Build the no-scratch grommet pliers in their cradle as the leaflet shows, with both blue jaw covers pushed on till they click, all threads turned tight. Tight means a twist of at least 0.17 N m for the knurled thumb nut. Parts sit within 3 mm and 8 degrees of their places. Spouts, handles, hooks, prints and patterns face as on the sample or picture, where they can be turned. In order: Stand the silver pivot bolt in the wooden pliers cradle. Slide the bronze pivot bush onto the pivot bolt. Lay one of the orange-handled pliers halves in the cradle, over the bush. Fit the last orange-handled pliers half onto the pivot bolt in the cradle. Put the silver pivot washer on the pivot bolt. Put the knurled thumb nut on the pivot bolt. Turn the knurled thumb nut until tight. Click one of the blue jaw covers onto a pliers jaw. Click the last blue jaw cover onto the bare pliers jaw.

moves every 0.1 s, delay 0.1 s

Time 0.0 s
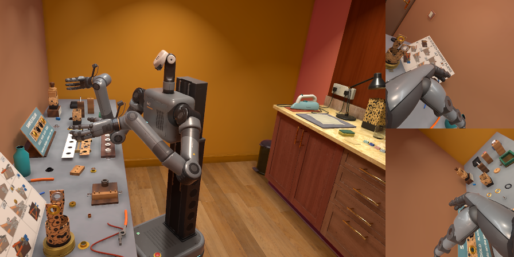C520 R325601674408504462466535587096t517487622i529606624m506607625r482607621e399678668 L387621553407512534532486594096t517513622i529394624m506393625r482393621e509658530

hold
R500497500 L500497500
R500490500e500491500 L500491500e500491500
R500482500e501482500 L500483500e501482500
R501477500e499477500 L501476500e500477500
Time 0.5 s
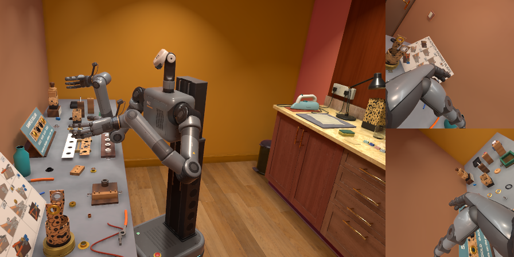C520 R325597674408504462466535587096t517487622i529606624m506607625r482607621e398674668 L387617552407512534532486594096t517513622i529394624m506393625r482393621e509654530

R501474500e495476499 L501474500e497477498
R500476500e496477499 L500476500e498478499
R499480500e500479500 L499479500e499479500
R500484500e505483501 L500483500e502481501
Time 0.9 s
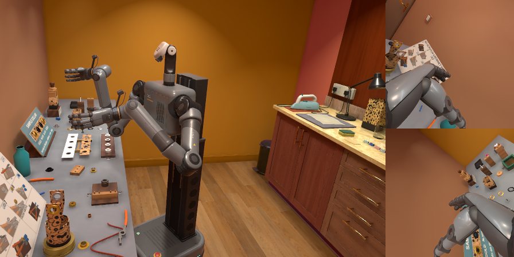C520 R325587674408504462466535587096t517487622i529606624m506607625r482607621e397664667 L387606552407512534532486594096t517513622i529394624m506393625r482393621e508644529

R501491500e508489502 L501491501e504487502
Re506497501
L500500500
hold
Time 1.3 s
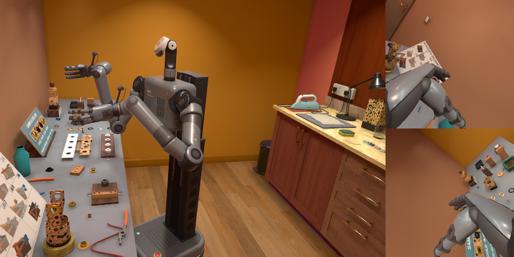C520 R326585674408504462466535587096t517487622i529606624m506607625r482607621e399661668 L388604553407512534532486594096t517513622i529394624m506393625r482393621e510641530

R499499500
hold
R500500501501500500500
R498504503505500498500
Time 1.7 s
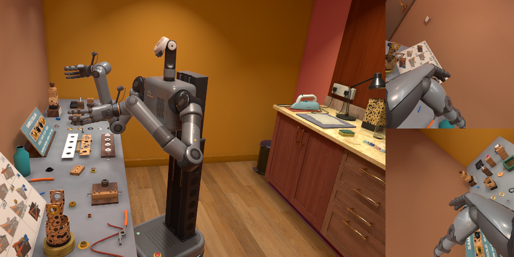C520 R325585674408504462466535587096t517487622i529606624m506607625r482607621e399661668 L387604553407512534532486594096t517513622i529394623m506393625r482393621e509641530

R493511506510499495500
R489518510516498492500e507504525
R487525515522497489500e511505537
R487531521528496486500e515504544
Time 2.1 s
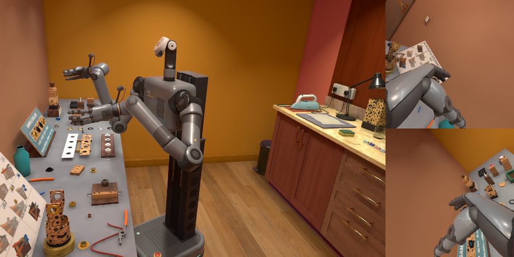C520 R321593678410523463466516593096t517487622i529606624m506607625r482607621e401663679 L387604552407512534532486594096t517513622i529394624m506393625r482393621e509641530

R487536527532495483500e518501549
R489540533534494480500e521496554
R492541538536493478500e525491557
R495541543538491476500e527484558
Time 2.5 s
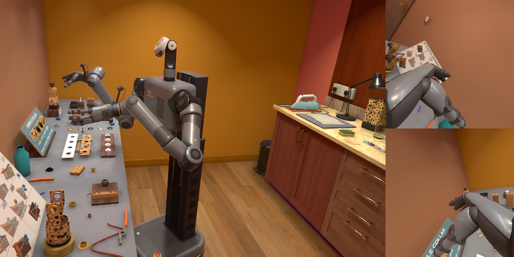C520 R316611693425562478456478587096t517487622i529606623m506607625r482607621e410662702 L387604553407512534532486594096t517513622i529394624m506393625r482393621e509641530

R499539546537490474500e527478557
R503534548535489473500e526472553
R506528547534489473500e525467548
R509523545531489474500e523464542
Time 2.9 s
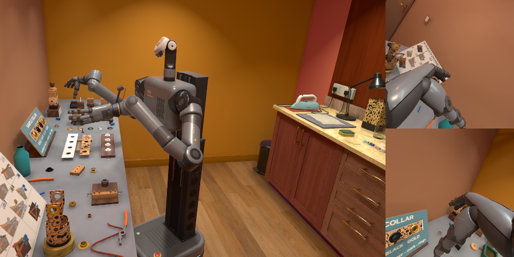C520 R317627714456589512431457558096t517487622i529606623m506607625r482607621e420650726 L387604553407512534532486594096t517513622i529394624m506393625r482393621e509641530

R510518541527489476500e519464536
R509513536524490477500e515466529
R508508530520491480500e511468523
R507505524516493484500e509473517
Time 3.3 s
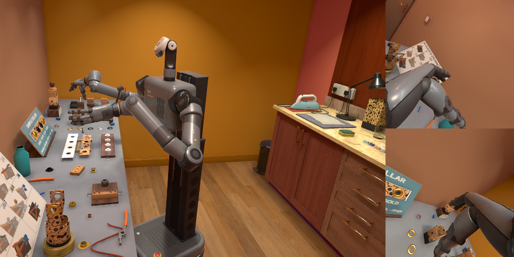C520 R320633731481589542411467531096t517487622i529606623m506607625r482607621e426635740 L387604553407512534532486594096t517513622i529394623m506393625r482393621e509641530

R505504518511494488500e506480511
R503502511507496492500e504487507
R502501504
R501500501
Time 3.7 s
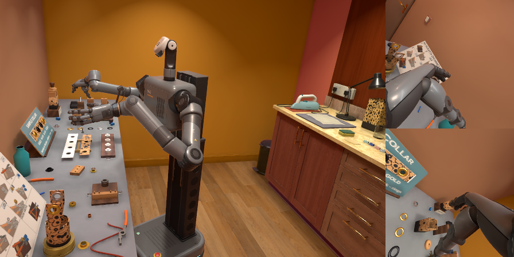C520 R322634737489585552406475521096t517487622i529606623m506607625r482607621e428628743 L387604553407512534532486594096t517513622i529394624m506393625r482393621e510641530

R500499500500500500500
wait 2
Rm500499500
Rm500485500r501492501
Rm500453486r503463497
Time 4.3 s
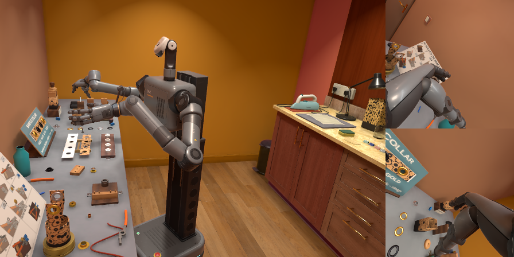C520 R322634737489585552406475521096t517487622i529606623m506603625r482605621e428628743 L387604553407512534532486594096t517513622i529394623m506393625r482393621e509641530

Ri500499500m500445466r505438472
Rm500457454r504446451
Rm500481464r502471455
Rr500493475
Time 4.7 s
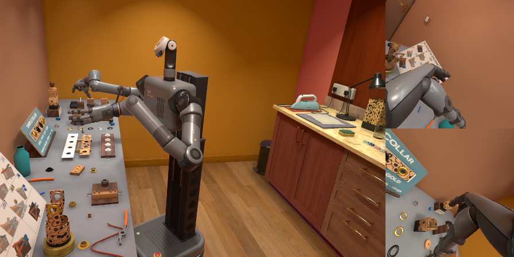C520 R322633737489585552406475521071t517487622i529605624m506545581r487541578e428628743 L387604553407512534532486594096t517513622i529394624m506393625r482393621e509641530

hold
Rr500500494
R500505500t500505502i499490502r500501495
R500514500t500511502i499484500
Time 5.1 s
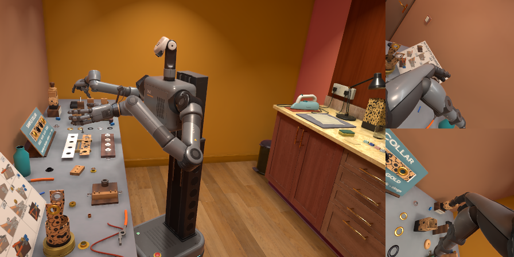C520 R322634737489585552406475521069t517488622i529603624m506544575r487540568e428629743 L387604553407512534532486594096t517513622i529394624m506393625r482393621e509641530

R501527500i499485498
R501538500t500511500i499488492e510508497
R500546500t500510496i499489486e511508497
R500551500t500511491i499489487e510511495
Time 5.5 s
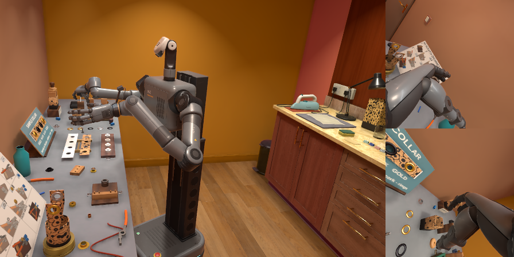C520 R322650737489585552406475521044t517503623i527582617m506544575r487540567e432632742 L387604553407512534532486594096t517513622i529394623m506393625r482393621e509641530

R501553499t500512485i499490492e509513493
R501553499t500510487i499490497e507514492
R501553499t500510492i499492500e505514491
R500552499t500510497e503515490
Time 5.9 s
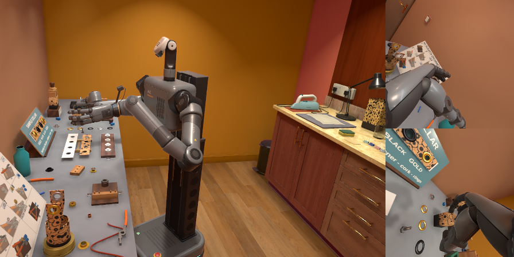C520 R322673737489585552406475521024t517516608i526569609m506544575r487540567e435638739 L387604553407512534532486594096t517513622i529394624m506393625r482393621e509641530

R500545499t500511499i500496500e501513491
R500534499t501504499i500495498m500500499r500500499
R500521500t500497500i500498500r500500501
R501511500t500500501r500500501
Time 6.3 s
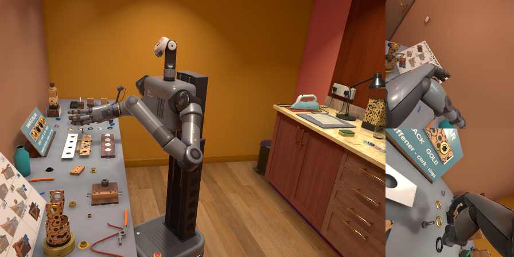C520 R322688737489584552406475521014t518524607i526564608m506544575r487540566e435643735 L387604553407512534532486594096t517513622i529394624m506393625r482393621e509641530

R501505500t500502501
Rt500504500
Rt500504498i500496498r500500499
R500500500t500502500i500500499
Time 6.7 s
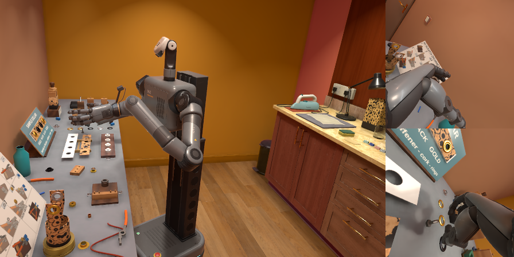C520 R322690737489585552406475521010t518527607i525563608m506544574r487540567e436643735 L387604553407512534532486594096t517513622i529394624m506393625r482393621e509641530

Rt500501500i500501500
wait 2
R497508499
R495516498
R496518498
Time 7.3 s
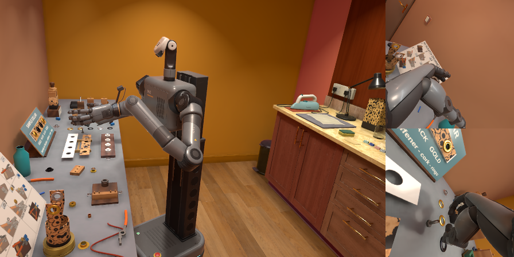C520 R321692737489585552406475521011t518527608i526565609m506544574r487540566e434645734 L388604553407512534532486594096t517513622i529394623m506393625r482393621e509641530

R498515499
R500513499
R500512500
R500507500
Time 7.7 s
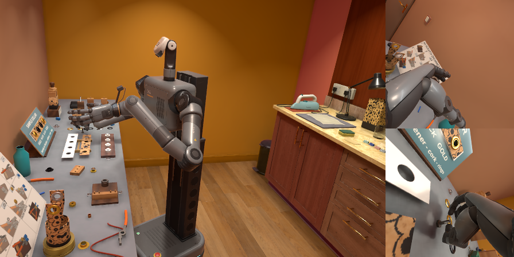C520 R321699736489585552406475522011t518527608i526565609m506544574r487540566e434647732 L387604553407512534532486594096t517513622i529394624m506393625r482393621e509641530

hold
hold
hold
Rt500504500i500495500
hold
